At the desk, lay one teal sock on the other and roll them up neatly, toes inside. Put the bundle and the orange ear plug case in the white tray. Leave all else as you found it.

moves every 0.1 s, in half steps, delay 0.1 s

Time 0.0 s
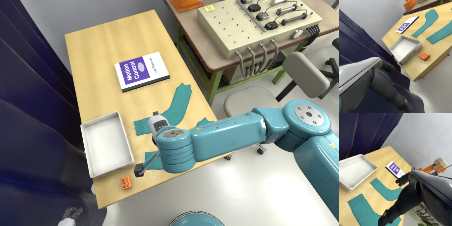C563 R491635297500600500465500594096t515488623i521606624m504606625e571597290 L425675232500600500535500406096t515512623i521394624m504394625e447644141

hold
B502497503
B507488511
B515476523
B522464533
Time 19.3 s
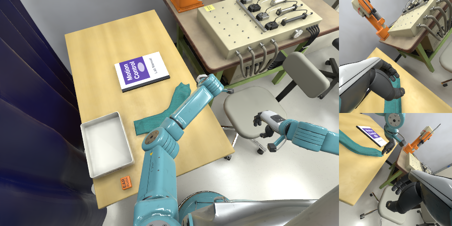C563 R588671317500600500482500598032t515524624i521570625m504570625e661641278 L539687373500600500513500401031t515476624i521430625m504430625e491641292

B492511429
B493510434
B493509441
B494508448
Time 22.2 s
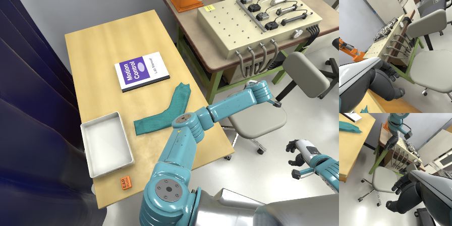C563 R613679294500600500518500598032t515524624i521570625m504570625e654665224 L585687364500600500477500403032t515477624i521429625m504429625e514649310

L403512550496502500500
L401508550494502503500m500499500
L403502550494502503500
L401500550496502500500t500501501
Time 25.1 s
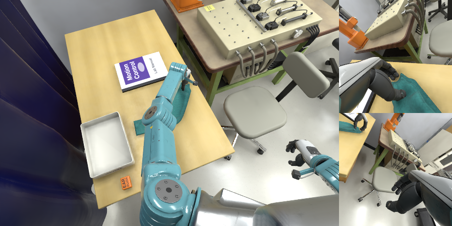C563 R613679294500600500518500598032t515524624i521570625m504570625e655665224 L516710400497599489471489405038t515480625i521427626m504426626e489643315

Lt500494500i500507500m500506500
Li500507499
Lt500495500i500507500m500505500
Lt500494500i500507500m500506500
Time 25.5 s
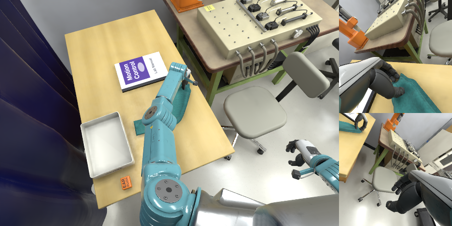C563 R613679294500600500518500598032t515524624i521570625m504570625e655665224 L516710400497599489471488405026t515474625i521433626m504433626e489643315

hold
Lt500494500i500507500m500505500
Lt500494500i500507500m500506500
Lt500494499i500507499
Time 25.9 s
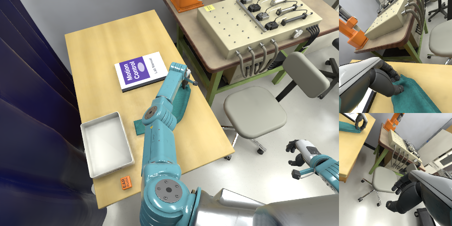C563 R613679294500600500518500598032t515524624i521570625m504570625e655665224 L516710400497599489471488405014t515468625i521440626m504439626e489643315

Lt500493499i500508499m500506499
Lt500493499i500507499m500506499
L500504500m500505500
Lt500499499i500506499m500505500
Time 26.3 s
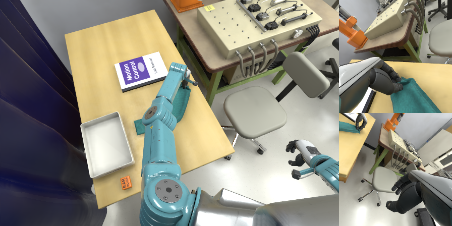C563 R613679294500600500518500598032t515524624i521570625m504570625e655665224 L516710399497599488471488405002t515464625i522447626m504446625e489643315

Lt500499499m500505500
Lm500506499
Lt500495499i499503499m500501499
Lt500490497i499505498m500502498
Lt501486496i499507497m500502498
L498494496t501485496i499508497m500503498
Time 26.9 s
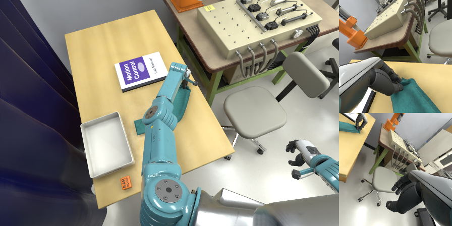C563 R613679294500600500518500598032t515524624i521570625m504570625e655665224 L516710399497599488471488405000t515465625i521450626m504449625e490642316

L497476492
L495462489502500500500
L494456485504500500500
L491464479510500497500m501503499
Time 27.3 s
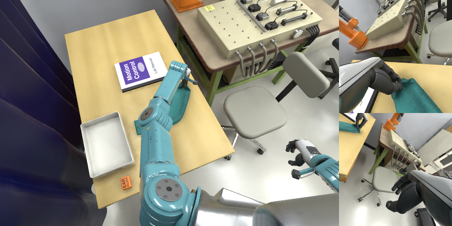C563 R613679294500600500518500598032t515524624i521570625m504570625e655665224 L515706398497599489471488405000t515463625i522449626m504450625e484644314

L491474475519500494500
L491486475529500491500e422522455
L493492477533500488500
L493496477533500488500m500504498
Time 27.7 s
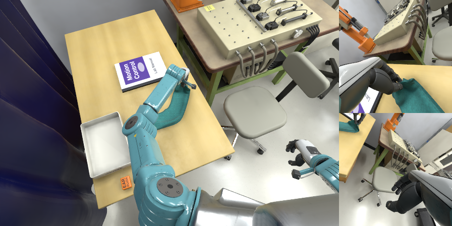C563 R613679294500600500518500598032t515524624i521570625m504570625e655665224 L514700394499600499471499404000t515463625i522449626m505450625e470648307

L493498477533500488500
L491502475533502490500
L491508471533502490500
L490516469533500488500
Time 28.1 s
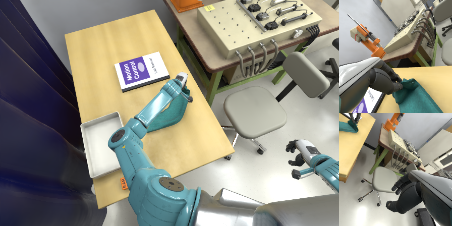C563 R613679294500600500518500598032t515524624i521570625m504570625e655665224 L512699390508596526472527408000t515463625i522449626m504450625e459653296

L490524467533500488500
L488534467527500491500
L491540473518500496500
L492536483508498497500t501489496i498508497m500502498
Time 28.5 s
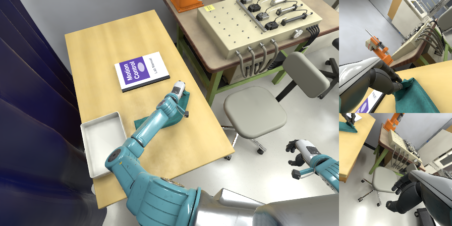C563 R613679294500600500518500598032t515524624i521570625m504570625e655665224 L511702384515588545474547416000t515463625i522449626m504450625e457662281

L497520494504498500500t501496498i499500499m500496500
Lt500504499i500491500m500490500
L500502500t500507500i500488500m500488500
Lt500508501i500487500
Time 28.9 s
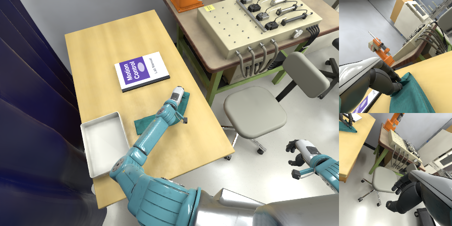C563 R613679294500600500518500598032t515524624i521570625m504570625e655665224 L510708382516585551475553419001t515462624i521447626m504446625e460667276

Lt500505501i500494500
Li500499499
hold
L497486494494500501500t501506500i500497500m500495501
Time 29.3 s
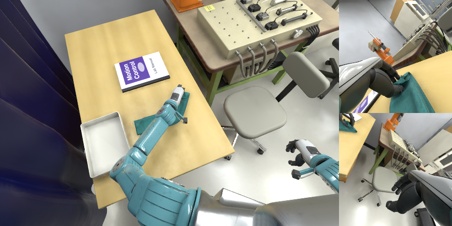C563 R613679294500600500518500598032t515524624i521570625m504570625e655665224 L510708382515585551475553419017t515469625i521437625m504437625e460667276

L494460483484500504500t501510499i500493500m500493500
L496446484475500507500m500494500
L502452500469500510500t500504500
L506466513465502512500t499500500
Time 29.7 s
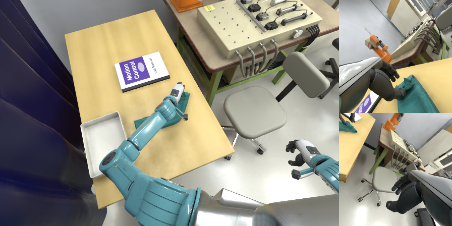C563 R613679294500600500518500598032t515524624i521570625m504570625e655665224 L509700379512591540474541413032t516477624i521431625m504431625e453660280

L504474520465502512500
L504482520465500510500t500499500
L506490517467500510500
L508498517467500510500
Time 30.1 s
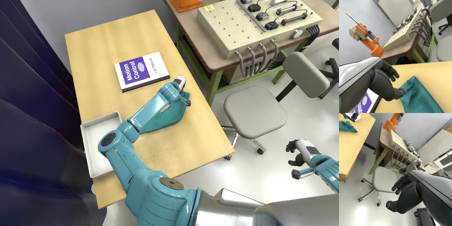C563 R613679294500600500518500598032t515524624i521570625m504570625e655665224 L510696382505599516471516406032t515477624i521430625m504430625e453650294

L506500517465500510500
L506502517465500512500
L506504517467500512500
L506508517467500510500
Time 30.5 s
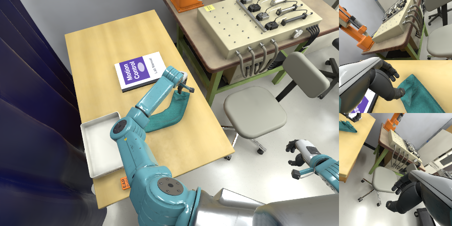C563 R613679294500600500518500598032t515524624i521570625m504570625e655665224 L511696384497600491471490405032t515477624i521430625m504430625e463646304

L506510517467500510500
L506508513475500509500
L503504506489500505500
L500500502
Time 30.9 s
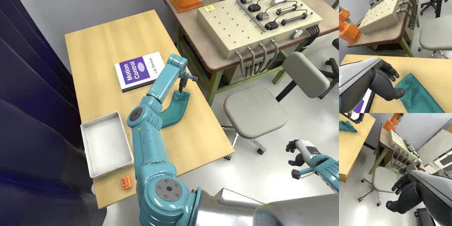C563 R613679294500600500518500598032t515524624i521570625m504570625e655665224 L512698387491595470472469409032t515477624i521430625m504430625e477641313

L500500500500500500500
L500500500
hold
L498502500
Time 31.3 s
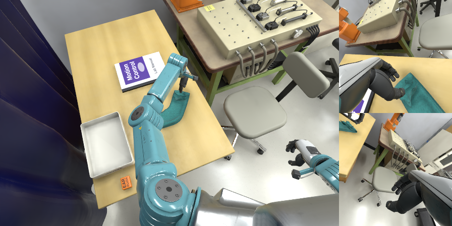C563 R613679294500600500518500598032t515524624i521570625m504570625e655665224 L512698387491595470472469409032t515477624i521430625m504430625e478641314

L500518502
L502538504500498500500
L503548506500496500500
L501546506
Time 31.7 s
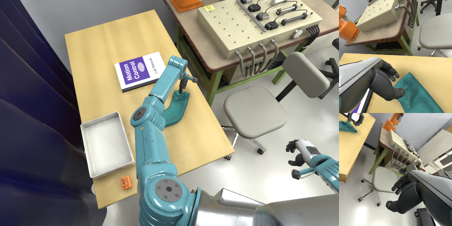C563 R613679294500600500518500598032t515524624i521570625m504570625e655665224 L512703387491595470473469409032t515477624i521430625m504430625e480642314

L500534504
L502522502t500498500i500502500m500502500
L500510500t500496500i500504500m500505500
L500506498
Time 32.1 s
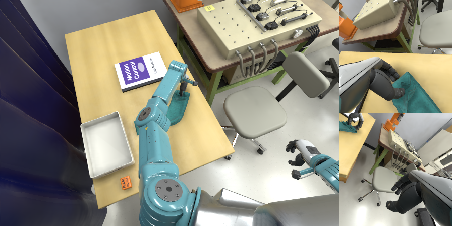C563 R613679294500600500518500598032t515524624i521570625m504570625e655665224 L512709388492595470473469409030t515476624i521431625m504431625e484643314

Lt500496500i500504500m500505500
L498504498t500497500i500503500m500505500
L498504496t500497500i500503500m500505500
Lt500496500i500503500m500505500
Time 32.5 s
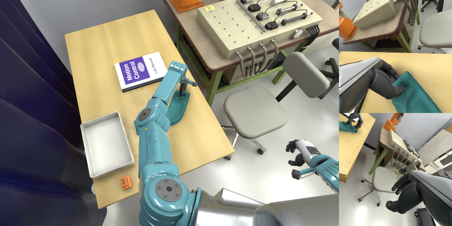C563 R613679294500600500518500598032t515524624i521570625m504570625e655665224 L512709388492595470473469409020t515472624i521436625m504438625e484644314

L500504498i500503500m500505500
L500504498t500496500i500503501m500505500
L500504496t500496500i500503501m500505500
Lt500495500i500503501m500505500
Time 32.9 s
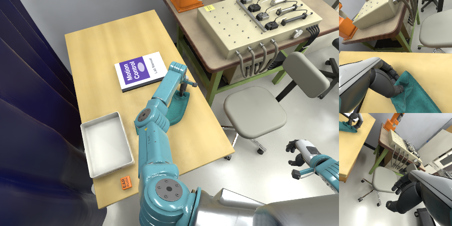C563 R613679294500600500518500598032t515524624i521570625m504570625e655665224 L512710387492595470473469409012t515469624i521440625m504443625e483644314

L498506496t500495500i500505500m500505500
Lt500494500i500506500m500506500
L498506496t500494500i500506500m500506500
L498504496502498500500t500497499i500506499m500506499
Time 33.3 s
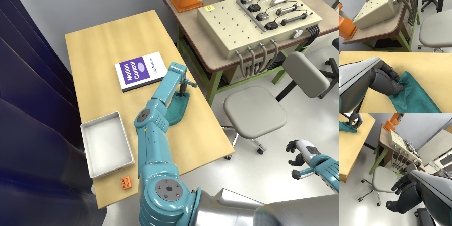C563 R613679294500600500518500598032t515524624i521570625m504570625e655665224 L512710387492595470473469409005t515466625i521445626m504448626e483644313

L495490493514498496500i500507499
L494472487525500493500t500491498i500505499e419514465
L492462483533502490500t501487497i499506498m500504498
L494462481533502490500t501483496i499508497m501505497
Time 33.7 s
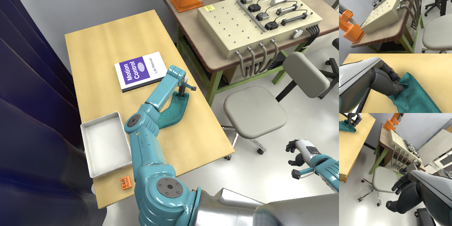C563 R613679294500600500518500598032t515524624i521570625m504570625e655665224 L511706385494598483473482405002t515467625i522448626m504451626e474646309

L493468479533500488500t501483495
L493472477535500488500m501506497
L491478473535502490500i499509496
L491482471533502490500
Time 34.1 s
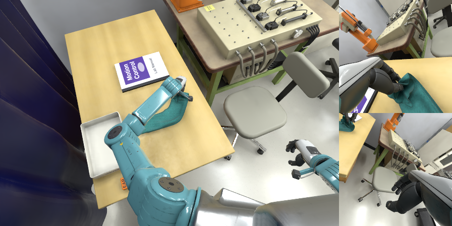C563 R613679294500600500518500598032t515524624i521570625m504570625e655665224 L510700382502600508472508404001t515465625i522448626m504450627e458648299

L490488469533502488500
L490494467533502488500
L488502465533502488500
L488508465533502488500
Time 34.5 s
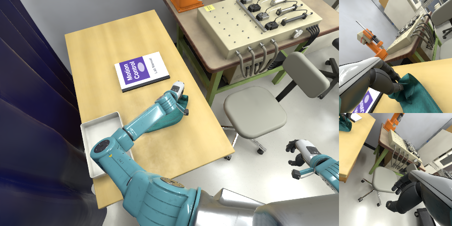C563 R613679294500600500518500598032t515524624i521570625m504570625e655665224 L508697376510594531472533410001t515465625i522448626m504449627e448650287

L488518463533502490500
L485526461529500491500
L484536468521500493500
L487540477514500496500i498509497
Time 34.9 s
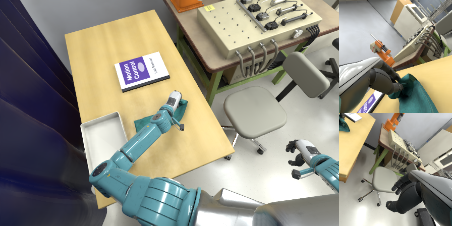C563 R613679294500600500518500598032t515524624i521570625m504570625e655665224 L506700369517584551474554420001t515465625i522448626m504450627e447659270

L492530487t501490496i499504498m500502497
Lt500499498i499495499m500492499
L500502500t500505499i500487501m500489500
Lt500506500i500489500m500488500
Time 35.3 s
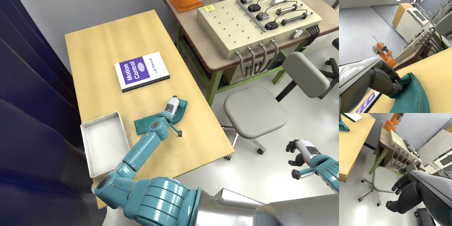C563 R613679294500600500518500598032t515524624i521570625m504570625e655665224 L505705366518582554474557422004t515464624i521445625m504446626e451665262

Lt500506500m500492499
Lt500503500i500498499m500496499
Lt500501500m500499500
L500494498498500500500t500502500i500499500m500498500
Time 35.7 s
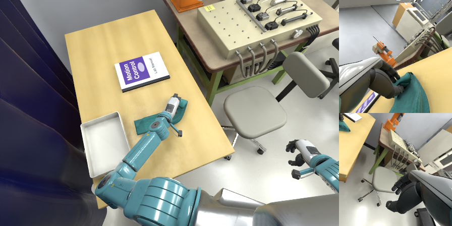C563 R613679294500600500518500598032t515524624i521570625m504570625e655665224 L505705366518582554475557422019t515470624i521436625m504436625e451665262

L497470490490500503500t500507500i500493500m500493500
L494448483479500507500t500508500i500493500m500492500e433420548
L499448490469500510500i500494500m500494500
L503460506465500512500
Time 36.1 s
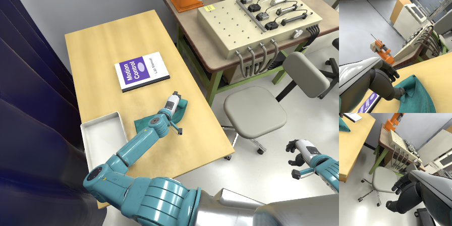C563 R613679294500600500518500598032t515524624i521570625m504570625e655665224 L504698364515588546473548417032t515477624i521430625m504429625e444657267

L504474516463500514500
L504480520461500513500
L504488520461500513500
L506494519463500512500
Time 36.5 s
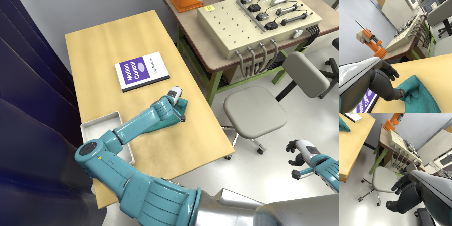C563 R613679294500600500518500598032t515524624i521570625m504570625e655665224 L505693366506598521470522407035t515478624i521428625m504428625e440643283

L509498521463500512500
L509498523463500510500
L509500523465502510500
L509504523465502512500
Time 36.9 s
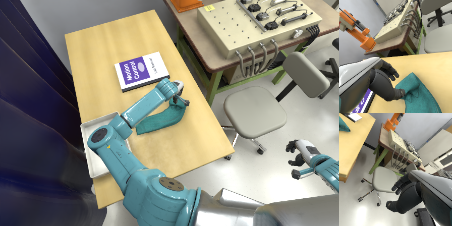C563 R613679294500600500518500598032t515524624i521570625m504570625e654665224 L506693370498600494470494405035t515478624i521428625m504428625e448642295

L509506525463500512500
L511508527463500512500
L511510527465500512500
L511512525467500512500
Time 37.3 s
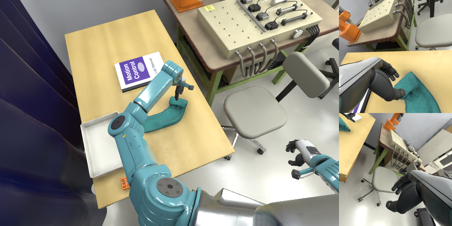C563 R613679294501600500518500598032t515524624i521570625m504570625e655665224 L507694374490594468470466411035t515478624i521428625m504428625e462642306

L506508515481500508500
hold
hold
L498500500500498500500
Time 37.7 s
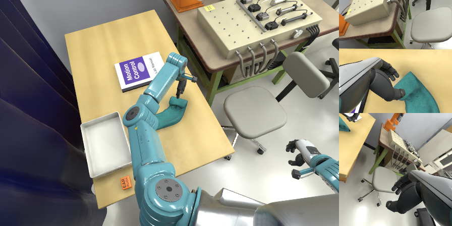C563 R613679294500600500518500598032t515524624i521570625m504570625e655665224 L508695376486589457472454415035t515478624i521428625m504428625e474640313

hold
L500500502500500500500
hold
hold
L498522500500496500500
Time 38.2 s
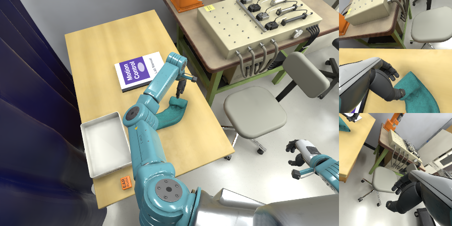C563 R613679294500600500518500598032t515524624i521570625m504570625e655665224 L508695376486589456472454415035t515478624i521428625m504428625e474639313

L498544500500494500500
L496554500500494500500
L498550500500494500500
L498538500
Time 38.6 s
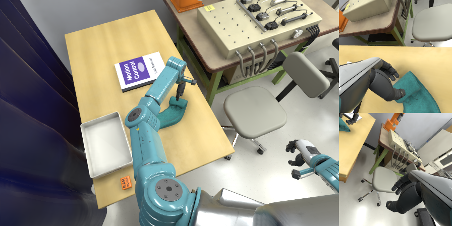C563 R613679294500600500518500598032t515524624i521570625m504570625e655665224 L508702376487589456475454415035t515478624i521428625m504428625e476642313

L498524500t500497500i500503500m500503500
L500512498t500495500i500505500m500505500
L500506498i500505500m500505500
L500504498t500496500i500505500m500505500
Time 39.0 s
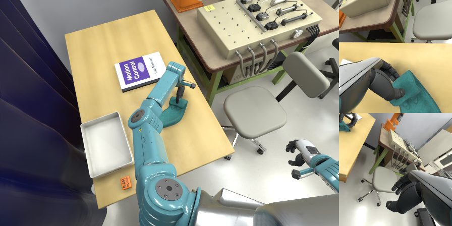C563 R613679294500600500518500598032t515524624i521570625m504570625e655665224 L507708376488589456477454414031t515476624i521431625m504430625e477644312

L500504498t500496500i500505500m500505500
L500504498t500496500i500505500m500505500
Lt500496500i500505500m500505500
L500504500t500496500i500505500m500505500
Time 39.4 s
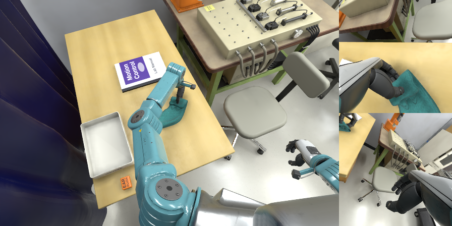C563 R613679294500600500518500598032t515524624i521570625m504570625e655665224 L507709376488589456477454414020t515472624i521437625m504436625e477644312

L500504498t500495500i500506500m500505500
L500504498t500495500i500506500m500505500
L498504498t500494500i500506500m500506500
L500504498500498500500t500493499i500507499m500506499
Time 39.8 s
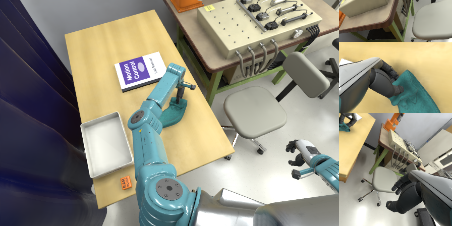C563 R613679294500600500518500598032t515524624i521570625m504570625e655665224 L507709376488589456477454414013t515470625i521443626m504441626e477644312

L500504498t500497499i500507499m500507499
Li500507499m500507499
L498506498i499507498m500507499
Lm500507499
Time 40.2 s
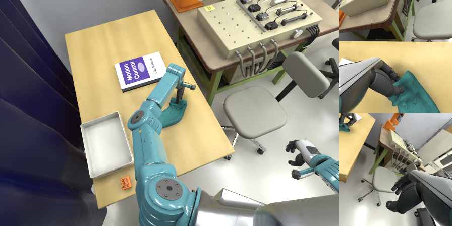C563 R613679294500600500518500598032t515524624i521570625m504570625e655665224 L507710375488589456477454414009t515471625i522448626m504446626e477644312

L498502496502502500500t501490498m501503498
L497488492514504496500t501484497i500504499m501503498
L496474486527506493500t502480495i499506497m501504497
L494466481535508488500i499507497
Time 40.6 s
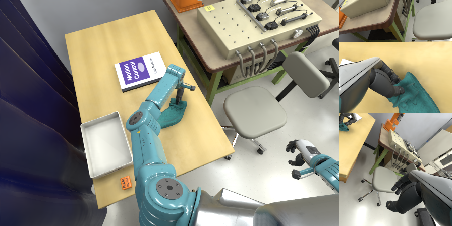C563 R613680294500600500518500598032t515524624i521570625m504570625e655665224 L507709375488591459476458413007t514473626i521452625m504449626e474645310

L493466479535510488500e412496454
L493472477533512488500
L495478474533512486500
L491480471533512486500
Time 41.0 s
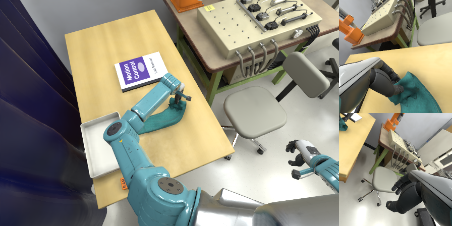C563 R613680294500600500518500598032t515524624i521570625m504570625e655665224 L506703372493598484467482407005t515469625i521449626m504449626e456645300

L488482467531514486500
L488484467530516484500
L486490467528518485500
L486496465528518485500
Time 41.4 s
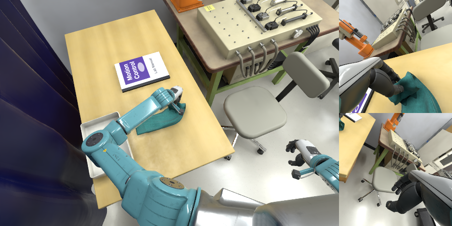C563 R613679294500600500518500598032t515524624i521570625m504570625e655665224 L504699366503600508457508410005t515469625i521449626m504449626e443641289

L484502466528518483500
L484506466528518481500
L482508468526518481500
L480512468526518481500
